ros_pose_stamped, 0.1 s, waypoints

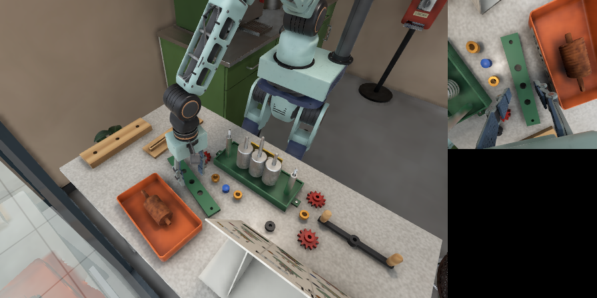R 552 -54 55, 0 0 -100, 95 -30 0, 61. Base. Camera 857 280 671, -55 -38 -75, -60 80 2
pose: {position: {x: 0.5525, y: -0.0539, z: 0.0547}, orientation: {x: 0.807, y: 0.591, z: -0.001, w: 0.001}}
gripper: {position: 0.0605}
base: {forward: 0.0000, left: 0.0000, turn_left: 0.000}

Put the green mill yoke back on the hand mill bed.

pose: {position: {x: 0.5531, y: -0.0550, z: 0.0459}, orientation: {x: 0.807, y: 0.591, z: 0.001, w: 0.004}}
base: {forward: -0.0006, left: 0.0001, turn_left: 0.000}
